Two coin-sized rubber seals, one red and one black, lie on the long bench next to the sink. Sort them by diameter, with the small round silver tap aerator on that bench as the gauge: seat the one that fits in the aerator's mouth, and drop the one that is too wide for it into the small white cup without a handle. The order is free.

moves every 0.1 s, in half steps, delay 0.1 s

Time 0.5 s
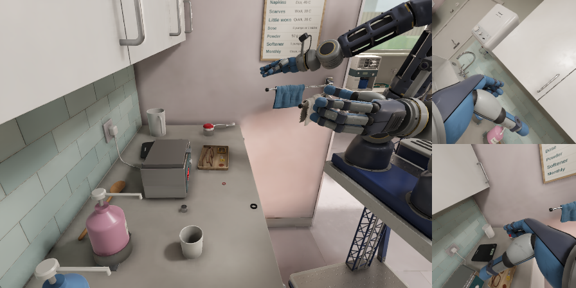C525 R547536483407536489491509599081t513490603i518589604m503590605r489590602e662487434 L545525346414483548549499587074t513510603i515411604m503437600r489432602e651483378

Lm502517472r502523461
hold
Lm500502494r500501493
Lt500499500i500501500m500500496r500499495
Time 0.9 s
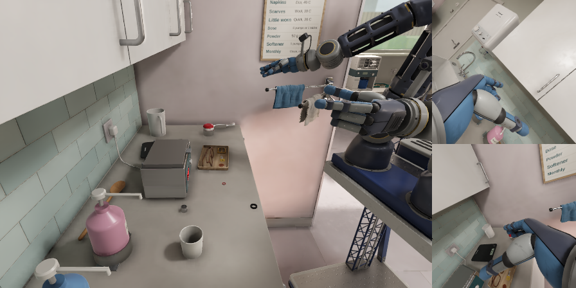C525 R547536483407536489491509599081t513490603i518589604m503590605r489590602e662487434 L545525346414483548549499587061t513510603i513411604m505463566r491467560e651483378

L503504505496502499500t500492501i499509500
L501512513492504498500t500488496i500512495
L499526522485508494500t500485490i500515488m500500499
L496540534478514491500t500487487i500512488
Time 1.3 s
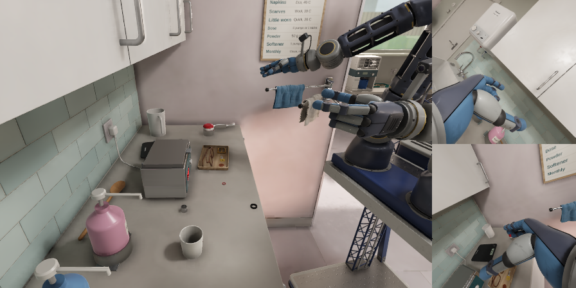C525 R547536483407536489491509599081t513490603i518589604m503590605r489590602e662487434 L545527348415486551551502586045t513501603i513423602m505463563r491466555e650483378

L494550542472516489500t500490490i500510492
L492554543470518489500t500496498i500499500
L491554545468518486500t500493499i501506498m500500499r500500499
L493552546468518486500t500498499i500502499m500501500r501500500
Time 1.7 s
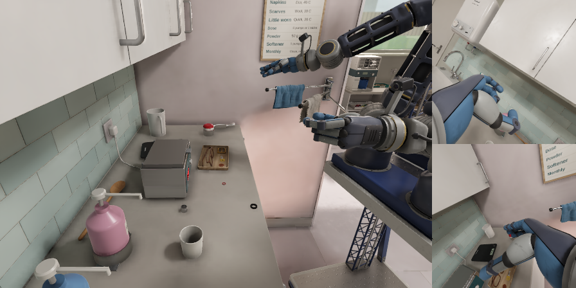C525 R547536483407536489491509599081t513490603i518589604m503590605r489590602e662487434 L543539357421505562562515577029t513489593i513432593m505463562r491466555e645484375

L495552546470518489500i500502498m500500501
L493554546470518489500t500500498i500501500m500500501r500500501
L491554547468518486500t500494498i501507498m500500499r499500500
L491554545468518486500t501486496i502515495m500500497r500500498
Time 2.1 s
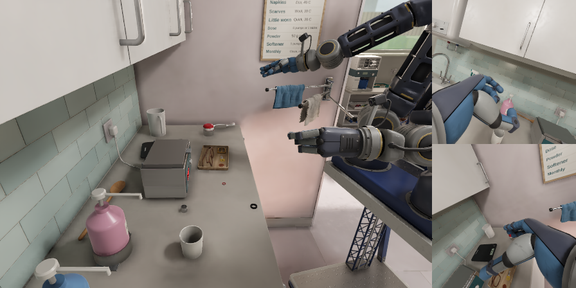C525 R547536483407536489491509599081t513490603i518589604m503590605r489590602e662487434 L542552368432527568573525563025t513487591i513435592m505464563r492466555e639485372

L493552548470518489500t500497499i500503499m500500499r500500499
L493552548470518489500t500503501i499495502m500500501r500500501
L493554548468518486500
L493554548468516486500r500500501
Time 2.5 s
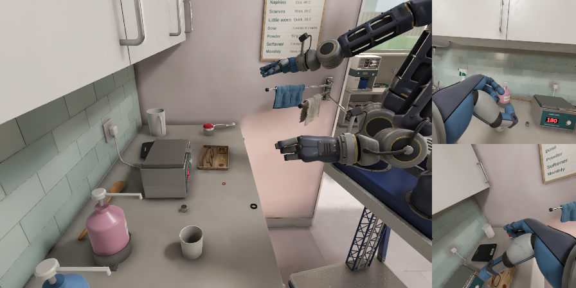C525 R547536483407536489491509599081t513490603i518589604m503590605r489590602e662487434 L540565378445549567583531546018t513482590i514439591m505464562r492466555e633486371

L493554548470516489500
L493552548470518489500
L491552547468518486500
L490554549468518486500
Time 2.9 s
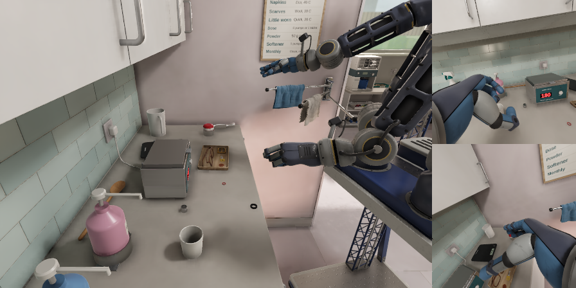C525 R547536483407536489491509599081t513490603i518589604m503590605r489590602e662487434 L538577388459569560591531527022t513485591i513437592m505464562r492466556e627488371

L492556550470518489500
L492554550470516489500
L493554548468516488500
L493556548468518488500
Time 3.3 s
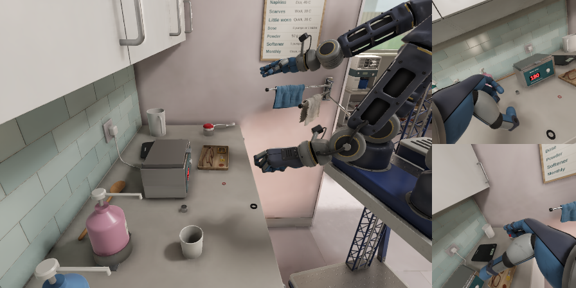C525 R547536483407536489491509599081t513490603i518589604m503590605r489590602e662487434 L536590398473585546596526508022t513485591i513437592m505464562r492466556e619491374

L493558546470518487500
L492558543470518487500
L493560539468516488500
L495564538468516488500
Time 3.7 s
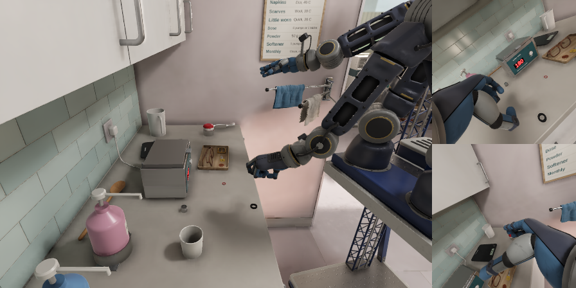C525 R547536483407536489491509599081t513490603i518589604m503590605r489590602e662487434 L534604407487595527598517489022t513485591i513437592m505464562r492466556e609495380

L495568536470518489500
L495574530470518489500
L497580522476514490500
L501580515483508494500
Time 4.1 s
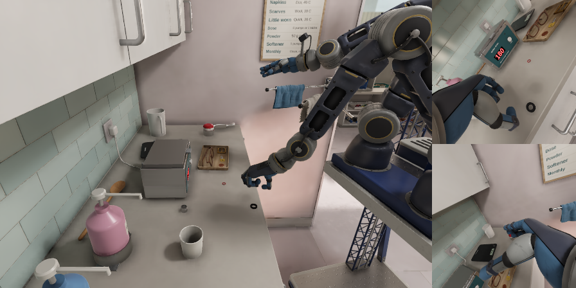C525 R547536483407536489491509599081t513490603i518589604m503590605r489590602e662487434 L533620414498600506597504474022t513485591i513437592m505464562r492466556e600503393

L501562506490504498500
L501538502
L502520499
L502508499
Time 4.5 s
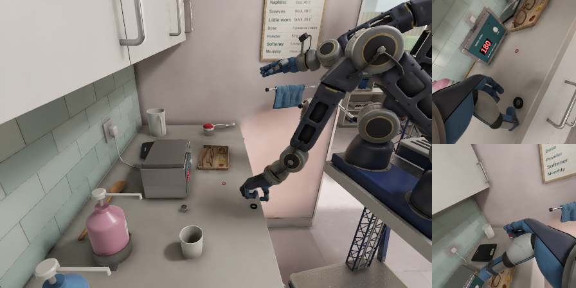C525 R547536483407536489491509599081t513490603i518589604m503590605r489590602e662487434 L533632415500600500596500471022t513485591i513437592m505464562r492466556e592512401

hold
L502498500
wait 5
L504496499
hold
hold
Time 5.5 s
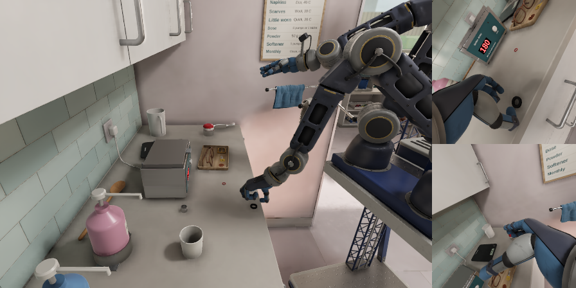C525 R547536483407536489491509599081t513490603i518589604m503590605r489590602e662487434 L533633415500600500596500471022t513485591i513437592m505464562r492466556e591513402

L502500500
L500506500
L500514502
L500524502
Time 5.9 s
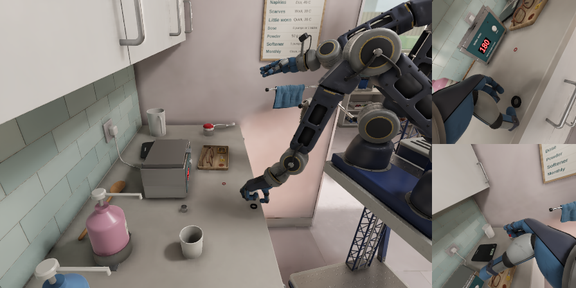C525 R547536483407536489491509599081t513490603i518589604m503590605r489590602e662487434 L533634415500600500596500471022t513485591i513437592m505464562r492466556e591513402

L502532500
L502526500
L502516500
L502510500
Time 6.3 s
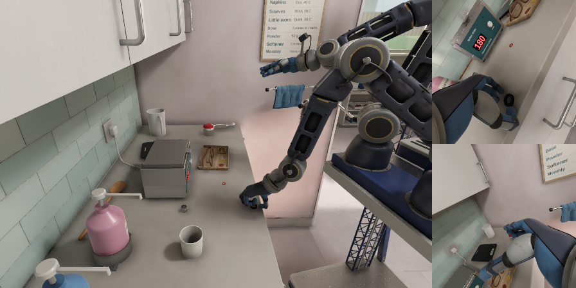C525 R547536483407536489491509599081t513490603i518589604m503590605r489590602e662487434 L533640415500600500596500471022t513485591i513437592m505464562r492466556e588518404

L502508500e496508509
Le498506508
hold
hold
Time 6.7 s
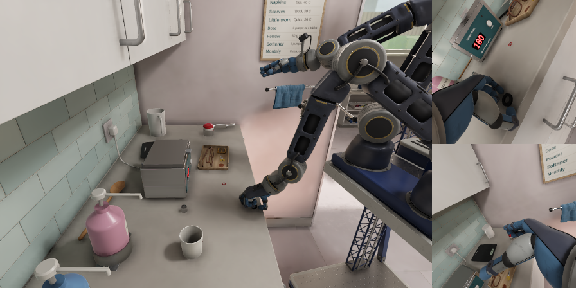C525 R547537483407536489491509599081t513490603i518589604m503590605r489590602e662487434 L533641415499600500596501471022t513485590i514437591m505464562r492466556e587519405

hold
Lt501495500i501504501
L503502503
hold
Lt500497500i500504500
Lt500498500i500504500
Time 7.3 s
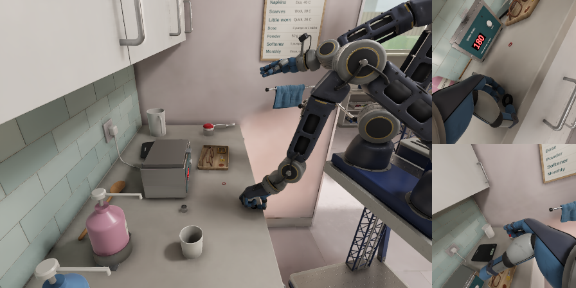C525 R547537483407536489491509599081t513490603i518589604m503590605r489590602e662487434 L533641415499600500596501471016t514481590i514441591m505464562r492466556e587519405

Lt500502500i500504500
Lt500504500i501504501
Li500504501
Li500504501
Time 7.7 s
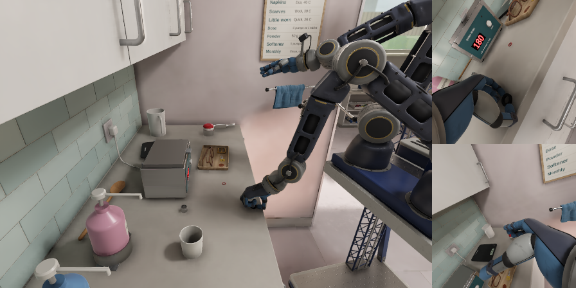C525 R547536483407536489491509599081t513490603i518589604m503590605r489590602e662487434 L533641415500600500596500471014t514480590i515445591m505464562r492466556e587519405

L506500499i500504501
L504496499i500504501
L504490499i501504500
L504484501i501505500
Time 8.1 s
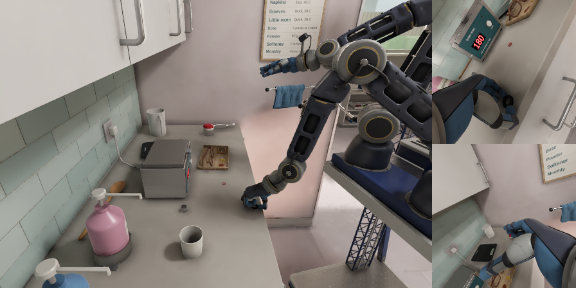C525 R547537483407536489491509599081t513490603i518589604m503590605r489590602e662487434 L533641415500600500596500471014t514483590i515449592m505464562r492466556e587519405

L500480500i501505500
L492474490i500505500
L480466479500500502500i500505500
L465452465500498510500t500497500i500502499m500500499r500500499
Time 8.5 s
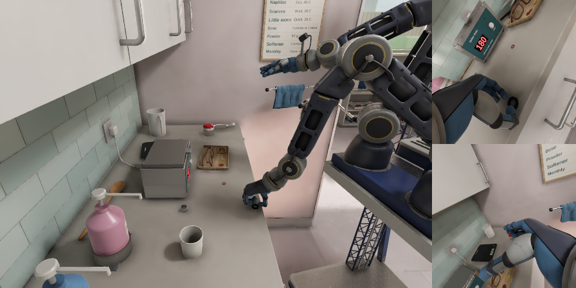C525 R547536483407536489491509599081t513490603i518589604m503590605r489590602e663487434 L532637414500600500596500471011t514483590i516455592m505464562r492466556e589516403

L455442454500496518500t500496500i500502499m500499500r500500499
L446440444500496527500t500495500m500499500r500501500
L441444438501494531500t501495500i500501500m500500501r500500501
L436454433500494533500t501495500
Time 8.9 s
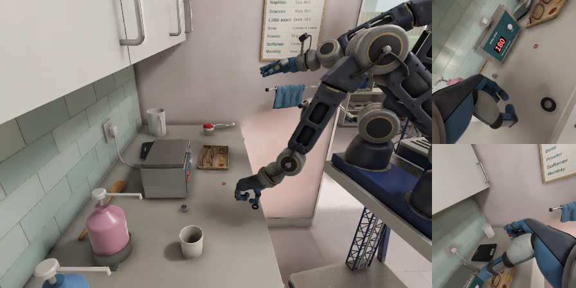C525 R547536483407536489491509599081t513490603i518589604m503590605r489590602e663487434 L522626405487599500596512473007t514479590i516457591m505463562r492466555e591511397

L434464433500494533500t501495500
L432476430500494533500t500495500
L430484430500494533500t500495500e465538481
L429492427500494533500t500494500e457548481
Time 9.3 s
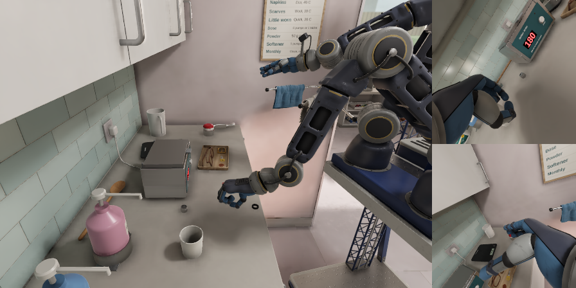C525 R547536483407536489491509599081t513490603i518589604m503590605r489590602e662487434 L506618390464593499591535478000t515474590i516458591m505464563r492466556e588514391

L429498429500494533500t500494500
L437502436499494529500t500495500
L447502446500494525500t500495500
L464500462500496518500t500499500
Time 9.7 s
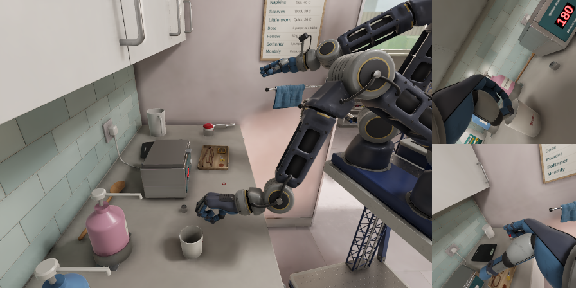C525 R547536483407536489491509599081t513490603i518589604m503590605r489590602e662486435 L490617375444582497581555482000t515468591i516457591m505464563r492466556e579525386

L479500476499498512500t500498498i500503498m500500498r500500498
L492498492i501503498m500500497
L499498498r500500497
Lm500500497
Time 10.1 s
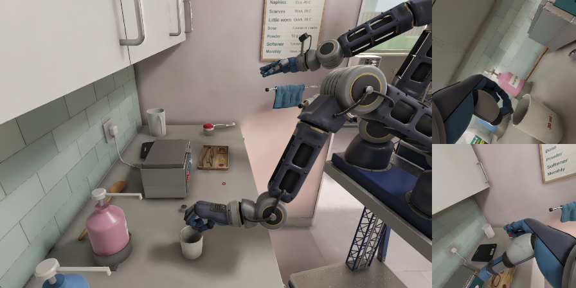C525 R547536483407536489491509599081t513490603i518589604m503590605r489590602e663486434 L484617369436577496576563483000t514467590i516458591m505463561r492466555e575530383

Lr500500498
L504498501i500502499m500500498r500500498
L511498507500502498500t500502500i499497500m499500500r500500499
L521496517499506494500t499511501i498486501m500500502r500500502
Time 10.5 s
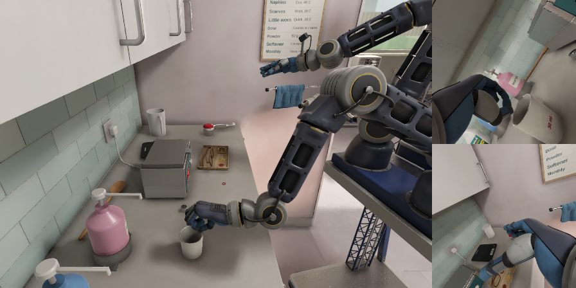C525 R547536483407536489491509599081t513490603i518589604m503590605r489590602e662486434 L484617369436577496576563483000t514467590i516458591m505463558r492466552e575530383

L537492534497510487500t499515501i497480501m500499503r500500504
L552490548496514481500t500514500i498483500m500500502
L566488561495520476500t500510500m500500503
L576488570494522474500
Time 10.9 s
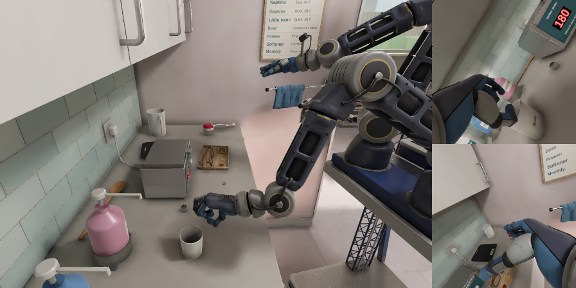C525 R547536483407536489491509599081t513490603i518589604m503590605r489590602e662486435 L493616377445583499581553475018t514481591i514439592m505463561r492466555e579524385

L579488573492522471500m500500501
L579488573493522470500i500499500
L577490572495524470500e547454511
L577492572494524472500
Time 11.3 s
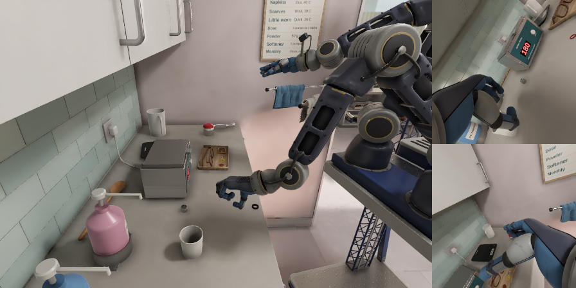C525 R547536483407536489491509599081t513490603i518589604m503590605r489590602e662486435 L511614393464593503584534458022t514485591i514437591m505463562r492466556e589512388

L577500572494522472500
L575510572494522472500
L569534566492522471500
L559554555494522472500
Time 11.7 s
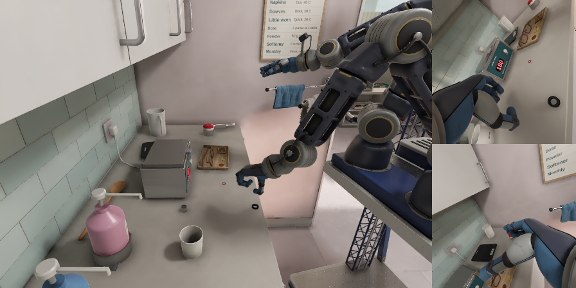C525 R547536483407536489491509599081t513490603i518589604m503590605r489590602e663487434 L528616409485599503581514443022t514485591i514437591m505463562r492466556e597505389

L537568536497518479500
L515572514497512485500
L505554503498506491500
L504530501
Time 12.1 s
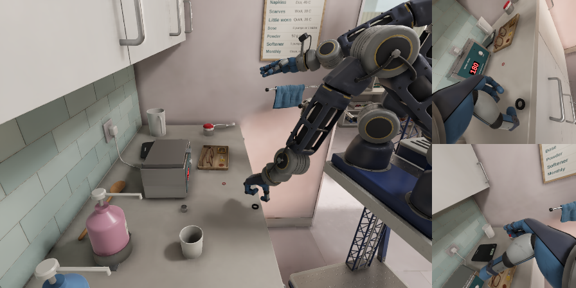C525 R547537483407536489491509599081t513490603i518589604m503590605r489590602e662487434 L535631415500600500575500434022t514485591i514437591m505463562r492466556e590511389

L502514500
L502506500
hold
hold
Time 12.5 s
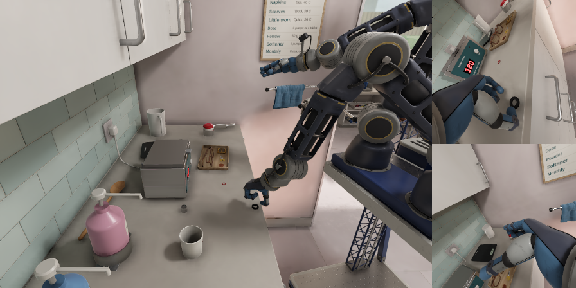C525 R547536483407536489491509599081t513490603i518589604m503590605r489590602e663487434 L535634415500600500575500433022t514485591i514437591m505463562r492466556e587514390

L500508498
L500520498
L500526498
L500526500
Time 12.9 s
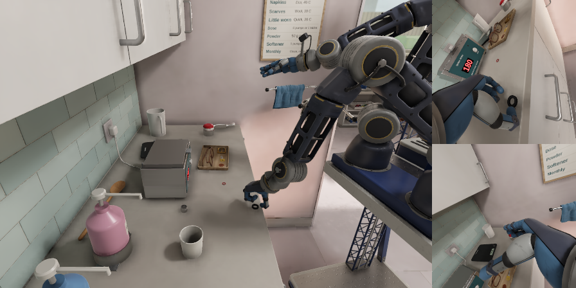C525 R547536483407536489491509599081t513490603i518589604m503590605r489590602e663487434 L535637415500600500575500434022t514485591i514437591m505463562r492466556e586516391

L500520500
L502512500e493512513
L502504500
hold
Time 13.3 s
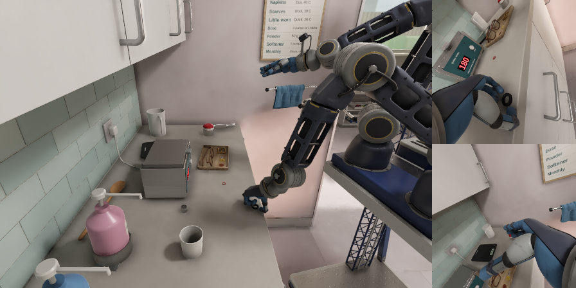C525 R547536483407536489491509599081t513490603i518589604m503590605r489590602e663487434 L534641415500600500575500434022t514485591i514437591m505463562r492466556e583519393

hold
Lt500495500i500504501
hold
Li500504501
Lt501497500i501505501
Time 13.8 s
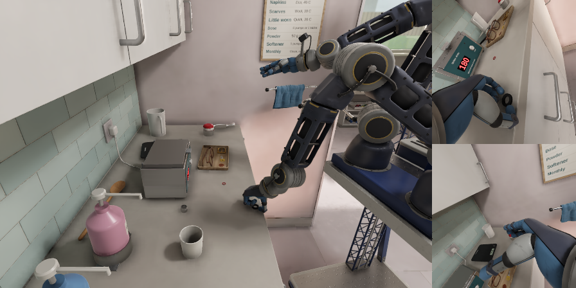C525 R547537483407536489491509599081t513490603i518589604m503590605r489590602e662487434 L534641415500600500575500434017t514481591i514440591m505463562r492466556e583520393

hold
Lt500502500i500505500
Lt499504500i500505500
Li500505500
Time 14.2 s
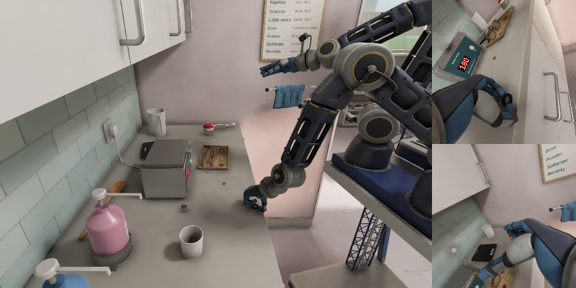C525 R547536483407536489491509599081t513490603i518589604m503590605r489590602e662487434 L534641415500600500575500434014t514480591i514444591m505463562r492466556e583520393

L502500499
Li500504501
Li500504501
Li500501500
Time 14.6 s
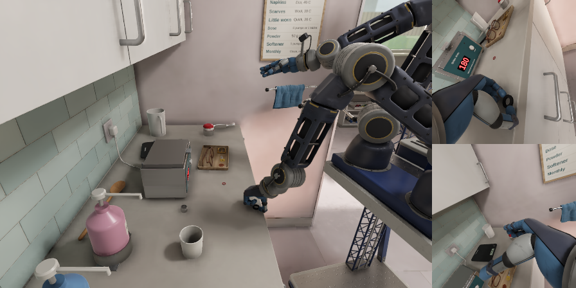C525 R547536483407536489491509599081t513490603i518589604m503590605r489590602e662487434 L534641415500600500575500433015t513483590i515448591m505463562r492466556e583520393

Lt500496499i500501499r500500499
Lt501495499i501502498m500500497r500500497
hold
Lt501496499i501504499
Lt500497499m500500497r500500498
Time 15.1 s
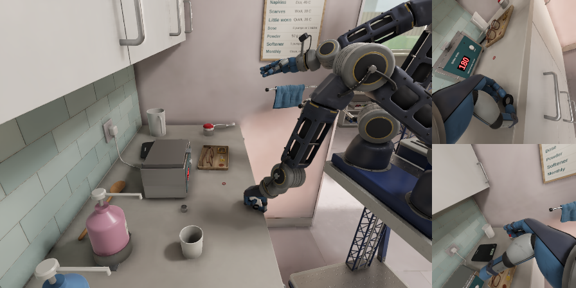C525 R547536483407536489491509599081t513490603i518589604m503590605r489590602e662487434 L534641415500600500575500434012t514480590i515448591m505463560r492466553e583520393

Lt500498499r500500498
Lm500500497r500500498
hold
Lm500500498r500499498
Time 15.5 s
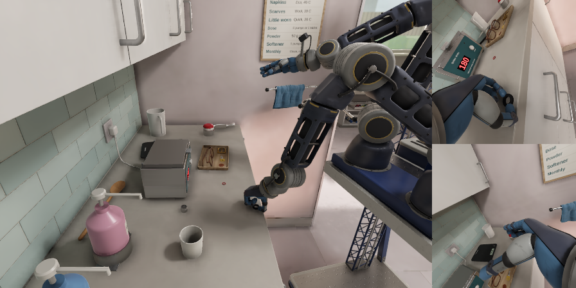C525 R547536483407536489491509599081t513490603i518589604m503590605r489590602e662487434 L534641415500600500575500434012t514480591i515448591m505463556r492466551e583519393

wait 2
L502496500
L502492500m500499499r500499499
L502488500t499499499
L504484501t499500500i500503499m500499500
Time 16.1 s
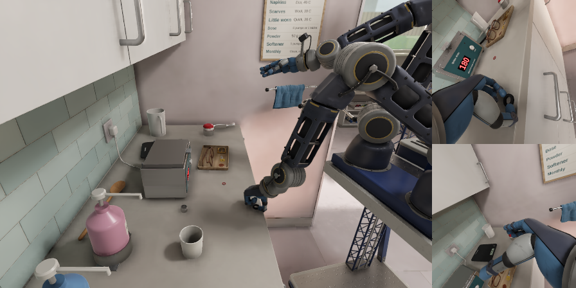C525 R547537483407536489491509599081t513490603i518589604m503590605r489590602e662487434 L534640415500600500575500434012t514480591i515448592m505463555r492465549e584519393

L502480500t499500499m500500502r500501501
L502482500m500501502r500501502
hold
Lt500498500i500504499
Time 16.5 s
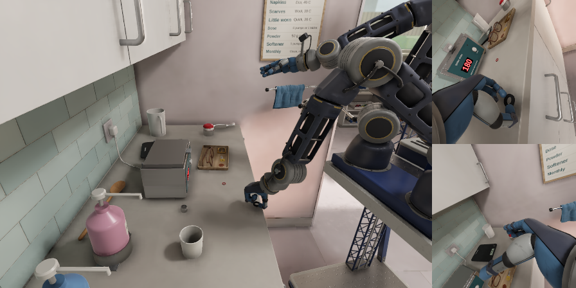C525 R547536483407536489491509599081t513490603i518589604m503590605r489590602e663487434 L534637415500600500575500434012t513480590i515449592m505463556r492465549e585517392

hold
hold
L497490495
L490482489501498502500
